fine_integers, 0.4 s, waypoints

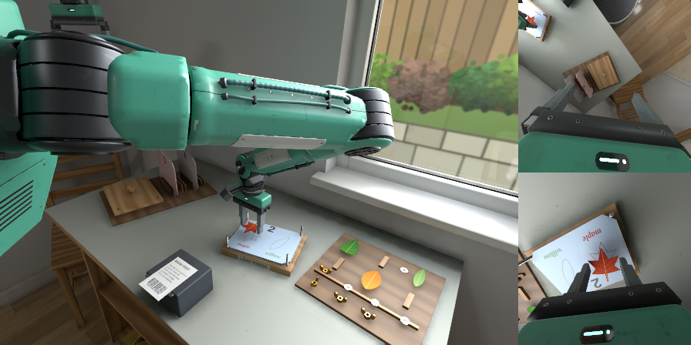R 478 -435 69, 0 0 -100, 64 77 0, 56. L 606 19 541, 0 0 -100, 0 100 0, 110. Base. Camera -252 -444 614, 90 -1 -45, -1 -100 1
47831,-43548,6900,10632,29546,27,5602,60648,1880,54065,16,-31392,-33,11000,0,0,0

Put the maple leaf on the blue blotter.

47747,-43545,4582,10759,29519,29,5480,60642,1857,54072,13,-31398,-48,11000,0,1,-2
